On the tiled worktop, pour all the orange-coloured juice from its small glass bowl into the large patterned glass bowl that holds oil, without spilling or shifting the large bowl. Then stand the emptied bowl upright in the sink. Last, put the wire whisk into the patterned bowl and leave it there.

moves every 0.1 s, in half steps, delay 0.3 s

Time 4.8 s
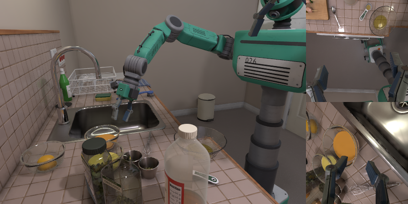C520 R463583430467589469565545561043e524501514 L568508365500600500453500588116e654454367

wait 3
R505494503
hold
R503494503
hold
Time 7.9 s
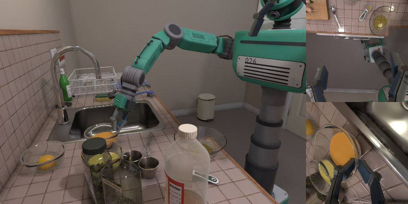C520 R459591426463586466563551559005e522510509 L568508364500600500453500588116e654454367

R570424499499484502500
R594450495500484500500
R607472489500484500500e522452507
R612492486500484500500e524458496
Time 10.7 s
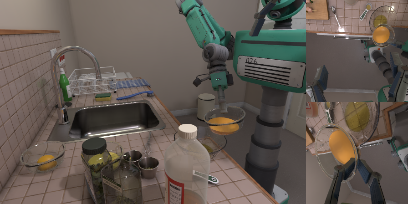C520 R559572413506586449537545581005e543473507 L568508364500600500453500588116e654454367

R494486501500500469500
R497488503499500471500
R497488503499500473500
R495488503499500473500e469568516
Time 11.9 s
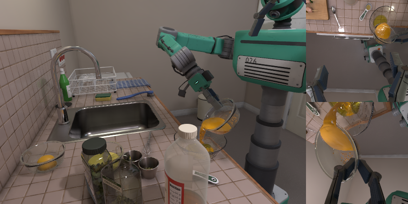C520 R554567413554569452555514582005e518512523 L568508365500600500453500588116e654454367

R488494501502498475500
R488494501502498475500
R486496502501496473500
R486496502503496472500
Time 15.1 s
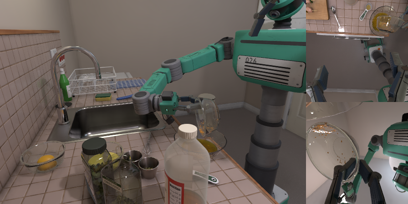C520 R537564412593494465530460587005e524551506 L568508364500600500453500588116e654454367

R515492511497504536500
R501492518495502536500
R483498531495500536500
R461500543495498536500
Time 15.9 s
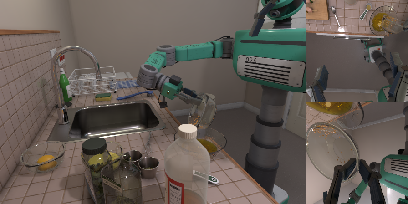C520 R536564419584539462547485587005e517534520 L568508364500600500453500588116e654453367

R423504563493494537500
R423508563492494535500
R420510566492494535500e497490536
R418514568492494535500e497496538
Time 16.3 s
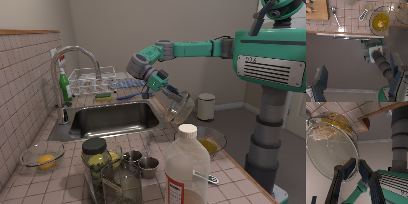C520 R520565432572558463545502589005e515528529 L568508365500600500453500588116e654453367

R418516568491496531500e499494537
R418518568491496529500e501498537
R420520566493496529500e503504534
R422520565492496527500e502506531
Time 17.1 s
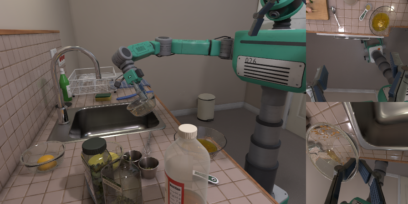C520 R485574460543580459531529591005e516524548 L568507365500600500453500588116e654454367

R432550558492496525500
R444568549493496522500
R458582538495498522500
R471592526495498520500e501548504
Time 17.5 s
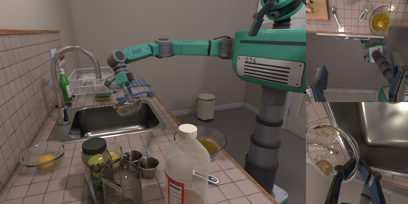C520 R468582474529585457522538590005e516527554 L568508365500600500453500588116e654454367

R486598516496498516500e504554501
R494602510497500513500e502556493
R497602505497500511500e502556485
R499600504498498509500e504556476
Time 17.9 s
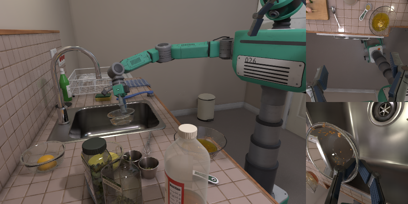C520 R459601482518587454514544589005e517534557 L568508365500600500453500588116e654454367

R502596501498500507500e505558472
R504586499e506556467
R504566499e506546466
R506546499e504534468
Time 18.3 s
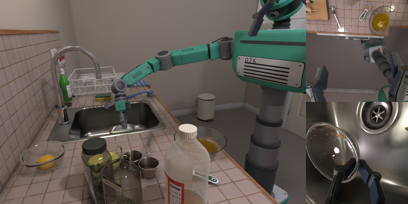C520 R458623484512588454510546589005e518545555 L568508365500600500453500588116e654454367

R504526499e504524476
R504514499500500502530
R504504501
hold
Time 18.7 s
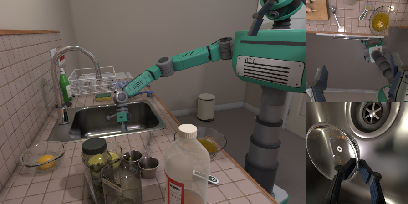C520 R458638484511588453510546588005e519554550 L568508365500600500453500588116e654454367

hold
R504494499
hold
hold
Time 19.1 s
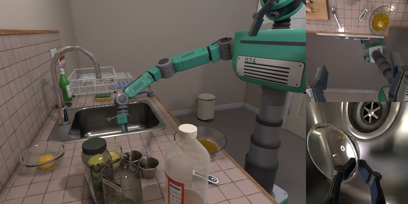C520 R458639484511588453509546588013e519556549 L568508365500600500453500588116e654454367

hold
hold
hold
hold
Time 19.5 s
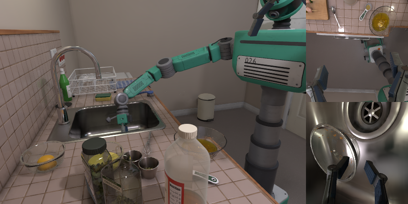C520 R458639484511588453509546588036e519556549 L568508365500600500453500588116e654454367

hold
R504494499
hold
hold
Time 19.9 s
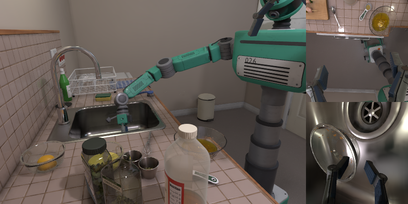C520 R458639484511588453509546588036e519556549 L568508365500600500453500588116e654454367

R504496499
hold
hold
R503488503
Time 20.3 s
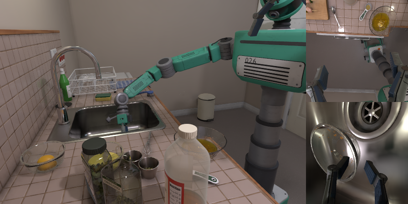C520 R458639483511588453509546588036e519556549 L568508365500600500453500588116e654454367

R502478508
R500456515500498500500
R499438521500496502500
R502416514501492504500
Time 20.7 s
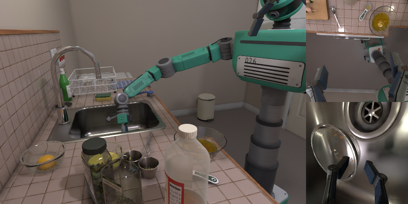C520 R458638484511588453509546588036e519556549 L568508365500600500453500588116e654454367

R506402500500484508500e496454526
R510392489501480510500e497454519
R509390487501480510500e497450513
R512392482501476512500e495452503
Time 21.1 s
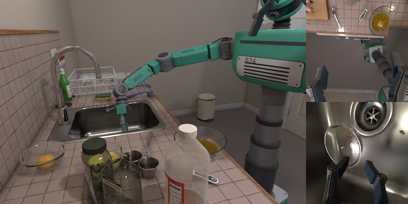C520 R457624487511588454504546589036e518548556 L568508365500600500453500588116e654454367

R516398475502472514500e498456499
R523412467502470514500e495462487
R527430460502468514500e495472481
R531454453500466516500
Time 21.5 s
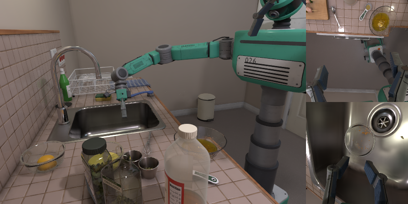C520 R459602484510589456485545588036e518537561 L568508365500600500452500588116e654454367

R533472450500468516500
R534480448500468516500
R536488447502468516500
R537492443500468516500
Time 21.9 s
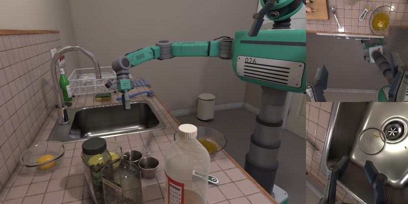C520 R464590475509591459460541582036e517530560 L568508365500600500452500588116e654454367

R535492444500468516500e495500462
R536492446500468516500e495506462
R536492447501468518500
R538492445501468518500
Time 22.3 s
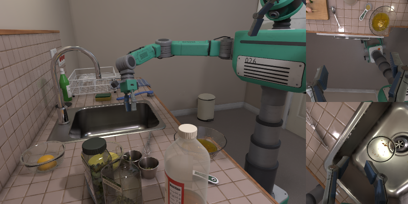C520 R471588463508592462437534570036e516527554 L568508365500600500453500588116e654454367

R536490446500468516500
R536490446502468516500
R536492446500468516500e499500455
R536492446501468518500e501500454
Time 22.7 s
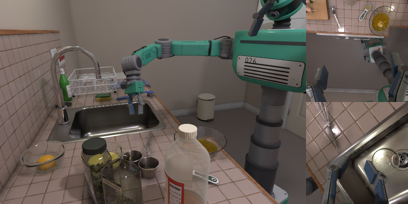C520 R478587452505593464419524553036e515527547 L568508365500600500453500588116e654454367

R534492448501468518500e501502454 Le491502498
R534490446500468516500
R536494446500468516500
R530514449502472514500
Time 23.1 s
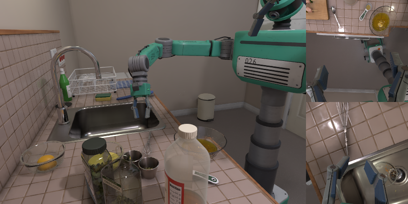C520 R485586440501594466406513532036e515525539 L568508365500600500452500588116e654454367

R523528453501480510500
R514534467500488506500
R506526484e503524479
R501512496
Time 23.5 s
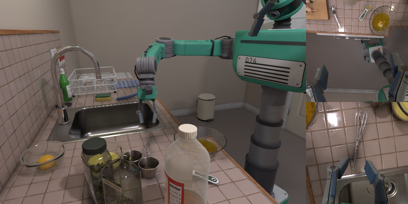C520 R491588428499594467401502511036e516525529 L568508365500600500453500588116e654454367

hold
R502496501
hold
hold
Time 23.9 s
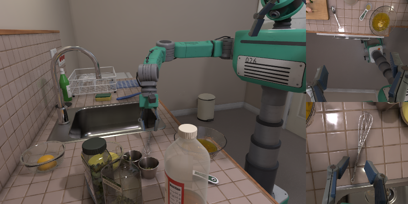C520 R492593425498594467400500507036e516528524 L568508365500600500453500588116e654454367

hold
hold
R499498504
hold
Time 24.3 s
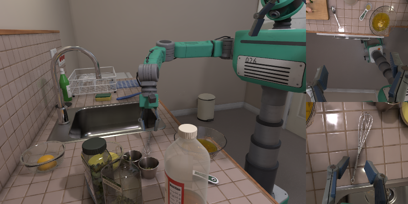C520 R492593425498594466400500507036e516528524 L568508365500600500453500588116e654454367

R501498504
hold
hold
R502506500500500500497
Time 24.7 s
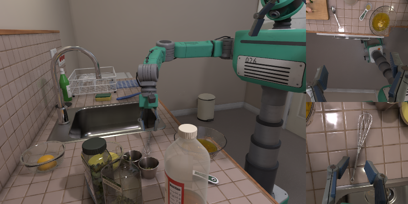C520 R492593425498594466400500507036e516528524 L568508365500600500453500588116e654454367

R501516496500500500493
R501530489
R501536487500500502490
R501532489
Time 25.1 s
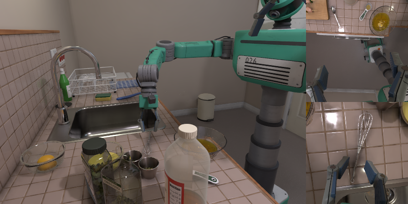C520 R492594425498594466400500507036e516529524 L568508365500600500453500588116e654454367

R500520494498500500500
R501510498
hold
hold
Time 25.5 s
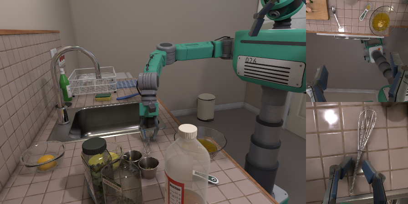C520 R492601422498594467400500507026e517532520 L568508365500600500453500588116e654454367

R502500501500500500474
hold
hold
hold
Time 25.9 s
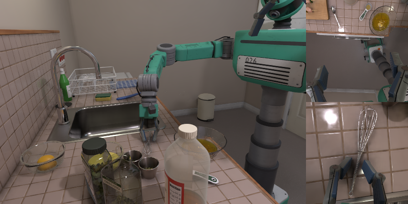C520 R491602422498594466400500507026e517533520 L568508365500600500453500588116e654454367

hold
R502498501
R502496501
R502488501e500504494
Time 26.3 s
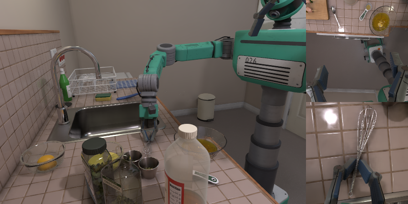C520 R491602422498594466400500507007e517533520 L568508365500600500453500588116e654454367

R502476501e500500500
R505456503502500500500e501486496 Le492502500
R511436503506500500500e502472491
R524416498510500499500
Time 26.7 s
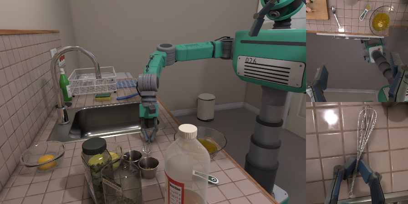C520 R492601422498594466400500507007e517533520 L568508365500600500452500588116e654454367

R542420495518500499500
R562424492522500498500
R580440492524500498500e519456452
R591462491527500499500e522470449
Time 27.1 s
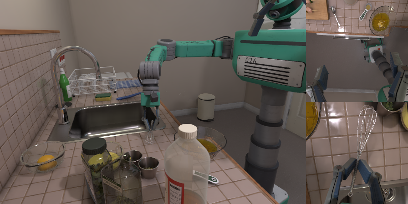C520 R495588421498596471400500507007e517526520 L568508365500600500453500588116e654454367

R599478491526500497500e524478442
R601486491524500498500e527480437
R599490491524500498500e530484439
R587490492522500498500e531486443
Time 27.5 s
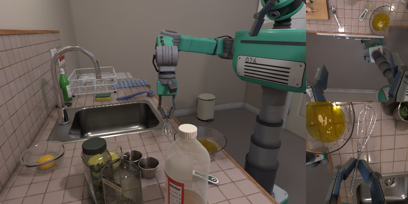C520 R512577419499599489400500507007e520516511 L568508365500600500453500588116e654454367

R571492494518500497500e527492452
R547494498512500499500e518500466
R529494501
R513496503502500500500
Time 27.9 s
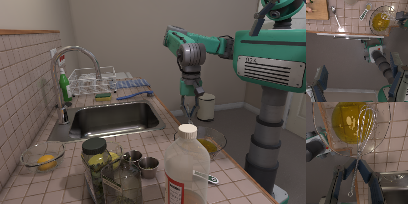C520 R531576417500600506400500507007e526511499 L568508364500600500453500588116e654454367

hold
hold
hold
R500504502
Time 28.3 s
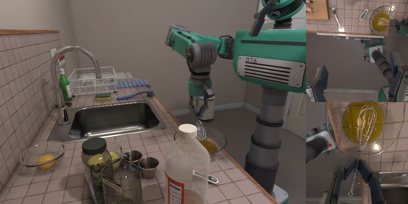C520 R537575416501599510400500507007e529510495 L568508364500600500453500588116e654454367

R501514498
R500530494
R502544491
R502548491e504536483
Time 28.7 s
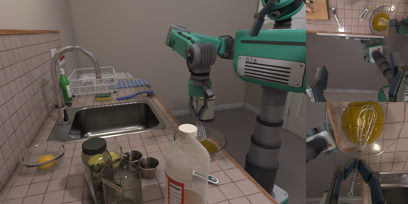C520 R536576416501599510400500507007e529511495 L568508365500600500453500588116e654454367

R500544494e502536485
R500530498
R500518502500500500522
hold
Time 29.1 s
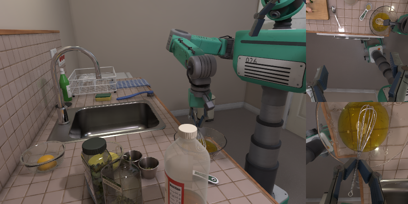C520 R536586413501599511400500507007e529515492 L568508364500600500452500588116e654454367

hold
hold
hold
hold
